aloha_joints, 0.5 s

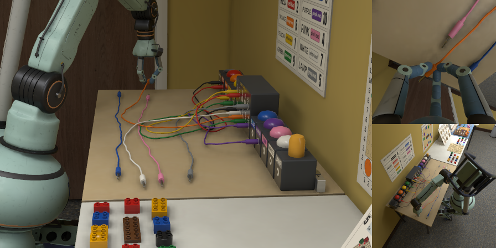R joints -38 17 92 -12 60 -116, 429 295 788, 3 -2 -100, -94 34 -4, 8, tips 0 -12 146, 9 9 144, -3 9 142. Torso joints 26. Base. Camera -372 -1710 1292, 41 86 -29, 90 -43 1
[-0.668, 0.295, 1.599, -0.217, 1.051, -2.031, 0.05, 0.000, -0.012, 0.146, 0.009, 0.009, 0.144, -0.003, 0.009, 0.142, 0.026, 0.000, 0.000, 0.000]

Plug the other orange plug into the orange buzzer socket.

[-0.549, 0.270, 1.532, -0.169, 1.133, -1.804, 0.05, 0.000, 0.009, 0.133, -0.012, -0.007, 0.128, 0.010, -0.006, 0.130, 0.026, 0.000, 0.000, 0.000]
